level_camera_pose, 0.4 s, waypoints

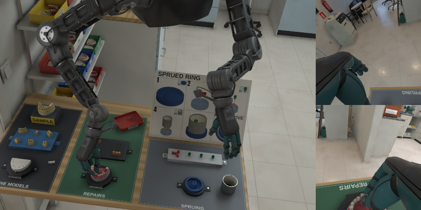R -175 1092 910, 27 94 -23, -64 0 -77, 0, tips 17 37 124, 16 57 126, 7 44 67, -10 42 59. L 270 889 884, -5 100 -2, -39 0 92, 96, tips 15 12 123, 21 -106 124, 4 -106 125, -13 -107 122. Camera 2053, 4 63 77, 100 -6 0
R456773478527594477436500423000t500500500i500500500m500500500r500500500 L567722471495600498461500592096t500500500i500500500m500500500r500500500

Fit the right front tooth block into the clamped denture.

R456774478527594477436500423000t501505498i501495498 L567722471495600498460500592096
